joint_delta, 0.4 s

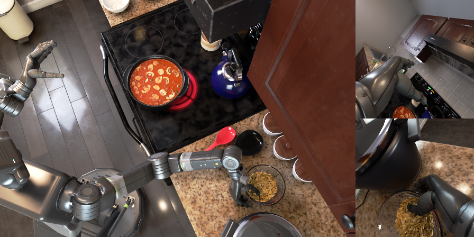R joints 55 27 56 68 -72 -93 150, 262 -787 59, 1 -83 -56, -81 32 -48, 42, tips 15 19 124, 21 75 125, 4 76 125, -12 77 122, -27 79 109. L joints 83 25 -43 137 15 -92 128, 416 23 452, 60 -80 -2, -76 -56 -33, 96, tips 15 12 123, 21 -106 124, 4 -106 125, -13 -107 122, -28 -104 102. Torso joints 298. Camera 47 -604 1344, 32 16 -93, 35 -94 -4

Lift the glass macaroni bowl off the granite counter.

R501501500498500500500496t500504500i500496500m500495500r500495500l500495500
